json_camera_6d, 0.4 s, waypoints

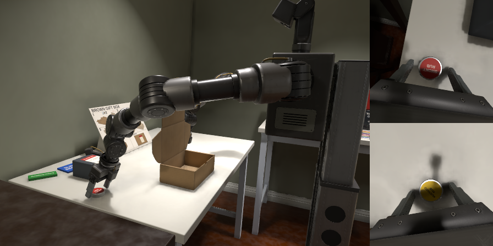R -28 173 1483, -22 94 27, 43 -16 89, 86. L -334 256 996, -40 85 34, 42 -16 89, 86. Base. Camera 476, 4 -98 -19
{"right": {"position": [-0.028, 0.173, 1.483], "rotation": [-0.875, -0.317, 0.366, 0.429, -0.158, 0.889], "gripper": 0.086}, "left": {"position": [-0.334, 0.256, 0.996], "rotation": [-0.813, -0.501, 0.296, 0.421, -0.155, 0.894], "gripper": 0.086}, "base": [0.000, 0.000, 0.000]}

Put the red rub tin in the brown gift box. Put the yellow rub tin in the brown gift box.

{"right": {"position": [-0.028, 0.177, 1.484], "rotation": [-0.875, -0.319, 0.365, 0.429, -0.158, 0.889], "gripper": 0.086}, "left": {"position": [-0.334, 0.260, 0.997], "rotation": [-0.809, -0.505, 0.299, 0.429, -0.161, 0.889], "gripper": 0.086}, "base": [0.000, 0.000, -0.001]}
